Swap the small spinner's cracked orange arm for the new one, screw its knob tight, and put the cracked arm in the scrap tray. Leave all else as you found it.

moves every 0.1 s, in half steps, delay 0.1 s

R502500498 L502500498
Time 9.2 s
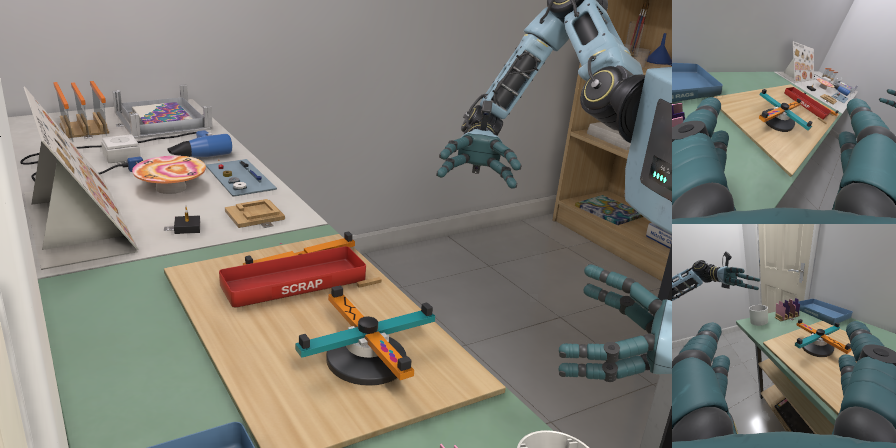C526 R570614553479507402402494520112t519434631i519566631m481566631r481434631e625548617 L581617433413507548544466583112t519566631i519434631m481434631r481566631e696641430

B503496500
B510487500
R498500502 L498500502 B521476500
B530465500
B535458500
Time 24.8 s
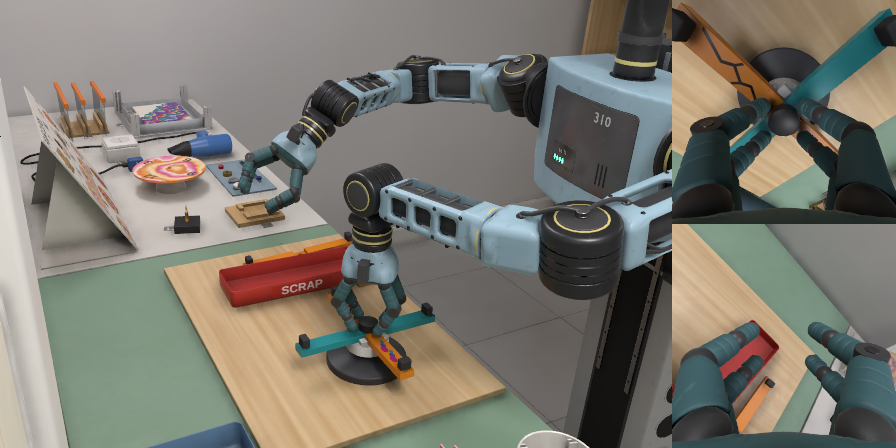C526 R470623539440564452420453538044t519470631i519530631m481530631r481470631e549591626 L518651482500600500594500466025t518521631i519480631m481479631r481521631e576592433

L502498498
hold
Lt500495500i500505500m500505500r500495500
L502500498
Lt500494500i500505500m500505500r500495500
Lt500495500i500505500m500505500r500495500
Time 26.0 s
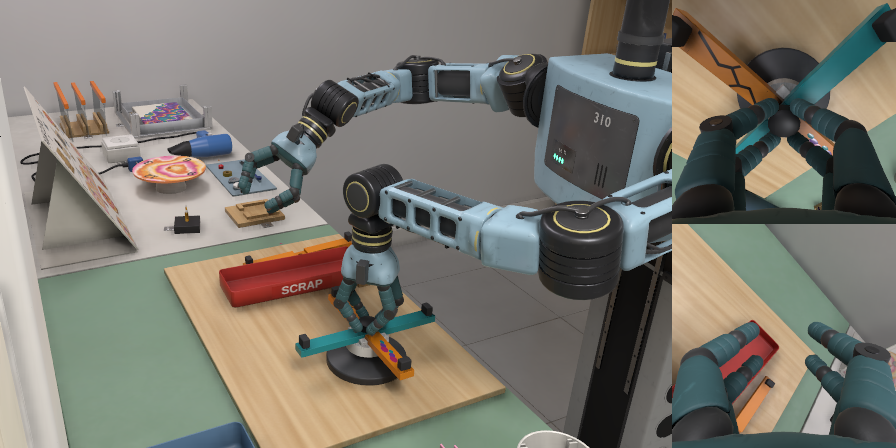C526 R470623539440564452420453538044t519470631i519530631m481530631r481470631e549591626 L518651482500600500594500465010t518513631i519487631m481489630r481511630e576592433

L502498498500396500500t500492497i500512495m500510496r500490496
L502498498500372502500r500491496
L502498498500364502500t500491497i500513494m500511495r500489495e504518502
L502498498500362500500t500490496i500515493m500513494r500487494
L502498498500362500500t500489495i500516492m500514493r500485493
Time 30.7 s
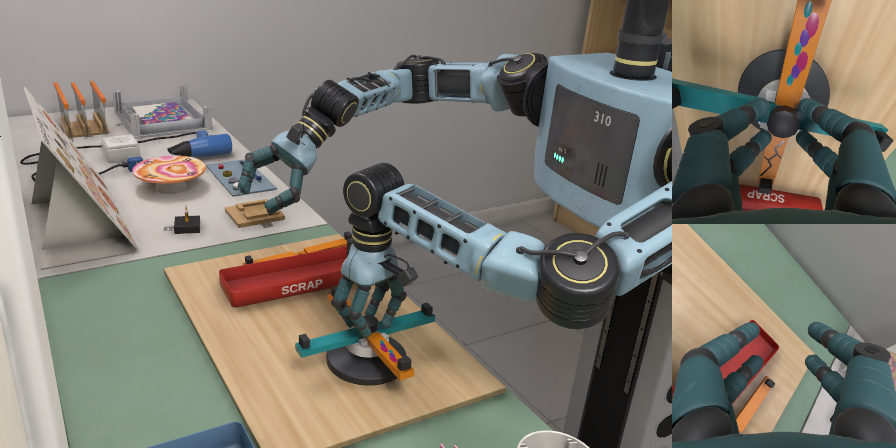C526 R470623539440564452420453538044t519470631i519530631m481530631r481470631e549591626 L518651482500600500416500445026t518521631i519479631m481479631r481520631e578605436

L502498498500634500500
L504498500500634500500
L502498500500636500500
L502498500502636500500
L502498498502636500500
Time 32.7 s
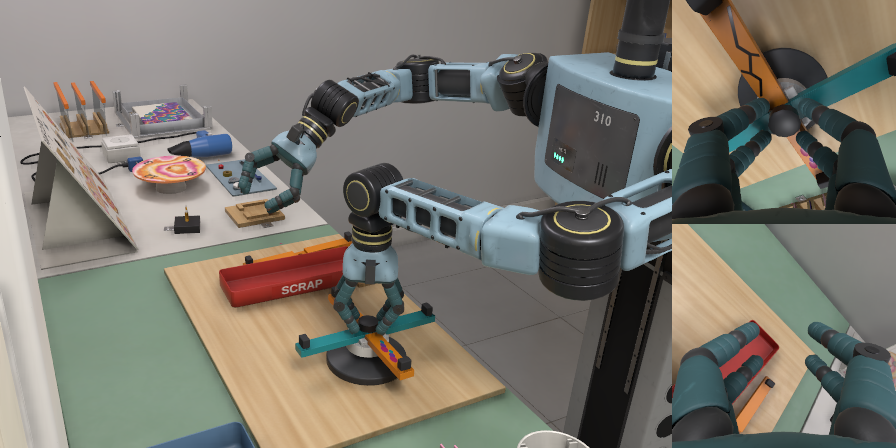C526 R470623539440564452420453538044t519470631i519530631m481530631r481470631e549591626 L518651482500600500599500484026t518521631i519479631m481479631r481521631e576592433

L504498498500518500500
hold
hold
hold
Lt500495500i500504500m500506500r500496500
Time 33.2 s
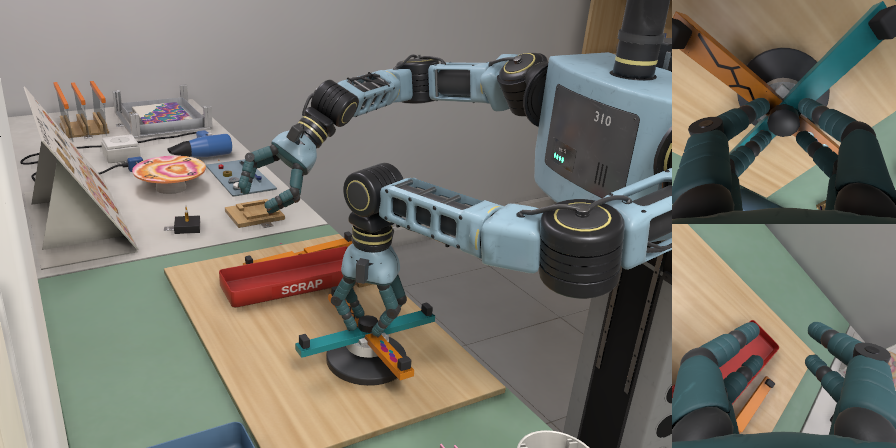C526 R470623539440564452420453538044t519470631i519530631m481530631r481470631e549591626 L518651482500600500593500463026t518521631i519479631m481479631r481521631e576592433

L502500498
Lt500494500i500504500r500496500
Lt500495500i500504500m500505500r500496500
L502500500t500496500i500504500r500496500
Lt500499500i500504500r500496500
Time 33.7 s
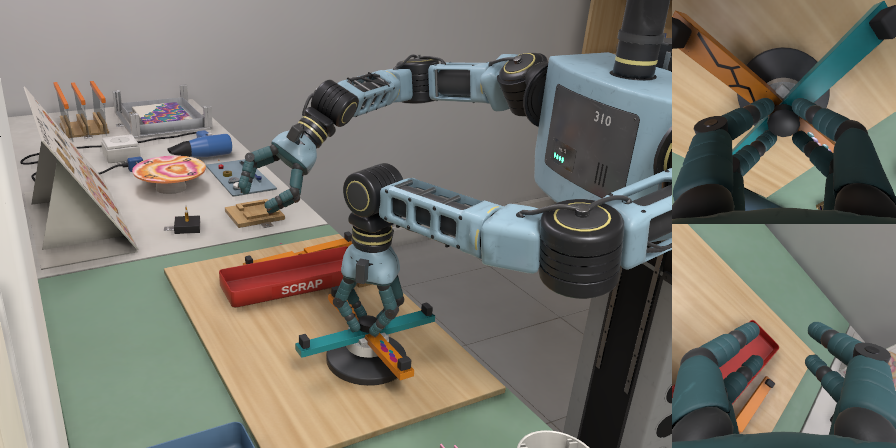C526 R470623539440564452420453538044t519470631i519530631m481530631r481470631e549591626 L518651482500600500593500463015t518514631i519484631m481486631r481516631e576592433

Lt500497498i500503499m500504498r500498499
Lt500494497i500507497m500508496r500494497
Lt500491496i500511495m500513494r500489495
Lt500491497
L502498498500478500500
L502496498500434500500m500510496
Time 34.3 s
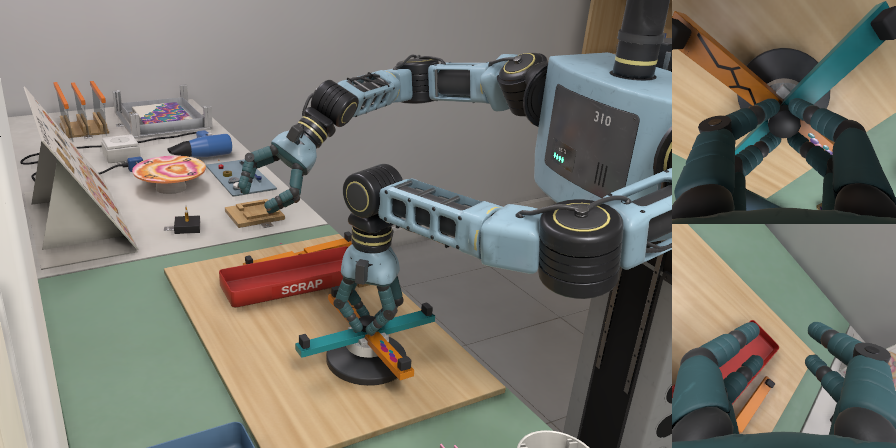C526 R470623538440564452420453538044t519470631i519530631m481530631r481470631e549591626 L518651482500600500593500463007t519512630i519488629m481490630r481511629e576592433

L502496498500394502500e502516502
L502496498500372502500
L502498498500364502500t499491497i500511496m500512495r500490496
L502498498500362500500t499490496i500512495m500514494r500488495
L502498498500362500500t499489495i500514494m500515493r500486494
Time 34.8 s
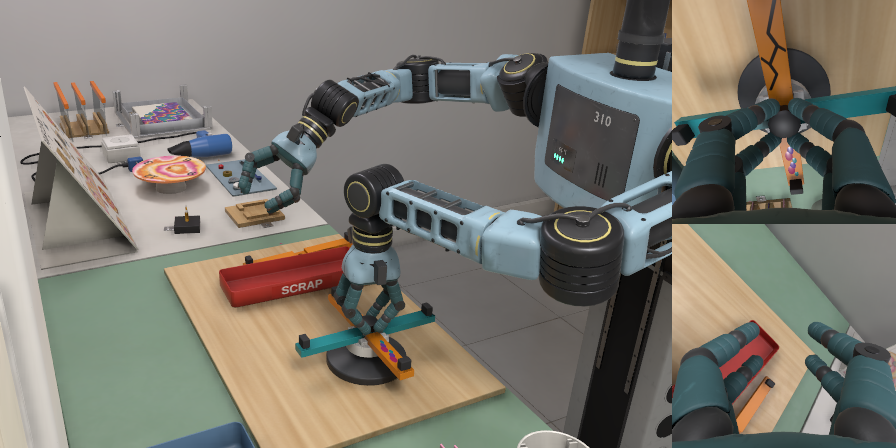C526 R470623538440564452420453538044t519470631i519530631m481530631r481470631e549591626 L518651482500600500593500538007t519511630i519489630m481490630r481511629e577594433

L502496500500362500500
L502496500500362500500
L502496500500360500500r500487494
L502496498498360500500
L502496498498362500500
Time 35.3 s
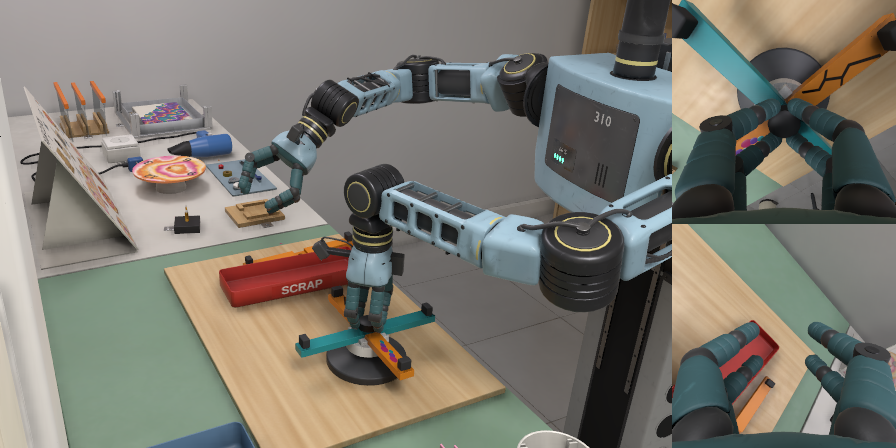C526 R470623538440564452420453538044t519470631i519530631m481530631r481470631e549591626 L518651482500600501519499598006t519511630i519489629m481491630r481510629e577597433

L502496498498362500500
L500496498500362500500
L500496498500360500500
L502496498500360500500e501518508
L502496498498360500500
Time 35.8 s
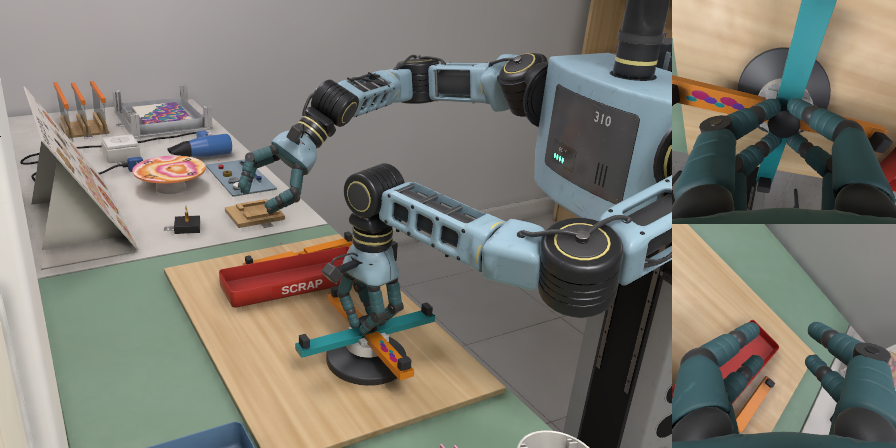C526 R470623539440564452420453538044t519470631i519530631m481530631r481470631e549591626 L518651483500600500428500569006t519511630i519489629m481491630r481510629e577599434

L502496498498362500500
L502498498498362500500
L502496498500362500500
L502496498500362500500
L502496498500362500500e503522512
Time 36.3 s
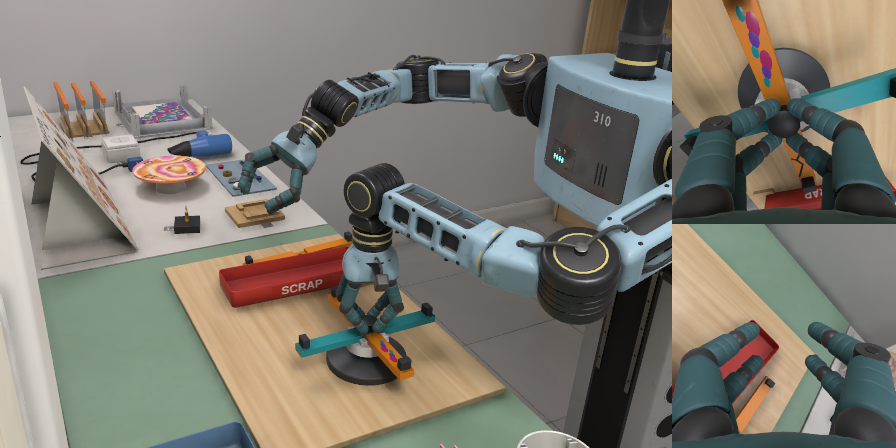C526 R470623539440564452420453538044t519470631i519530631m481530631r481470631e549591626 L518651483500600500402500478006t519511630i519489630m481491630r481510629e578603435

L502496498500360500500
L502496498500360500500
L502496498498360500500
L504498498498362500500
L504498498500362500500
